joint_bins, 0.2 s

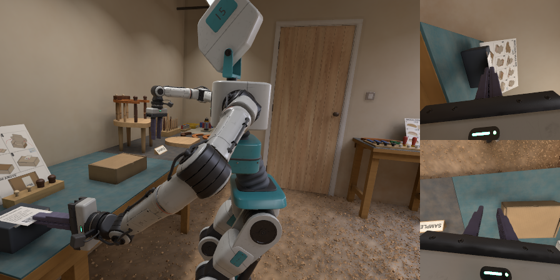R joints 103 63 -99 102 95 -90 -114, 461 -333 182, 4 0 -100, 45 90 2, 36. L joints 42 66 -88 89 100 42 65, 602 371 76, 98 -17 -5, 5 -1 100, 0. Torso joints 313. Base. Camera 134 926 434, 1 -98 -20, -100 -2 5

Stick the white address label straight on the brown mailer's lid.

128 128 128 128 128 128 128 71 128 128 128 127 128 128 128 0 128 128 128 128
